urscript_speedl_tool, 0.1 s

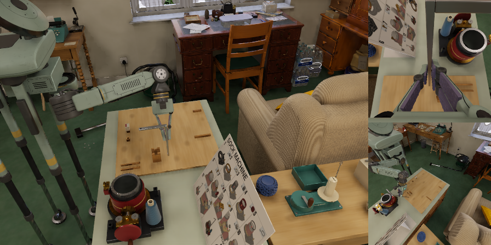R -109 716 900, 8 85 -52, -99 0 -15, 8. Base. Camera 942, -3 59 81, 100 5 0

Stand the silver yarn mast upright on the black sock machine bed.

speedl(in_tool([0.201, 0.119, 0.047, 0.03, 0.61, 0.03]), a=5)
rq_move(255)
set_base([0.000, 0.000, 0.00])
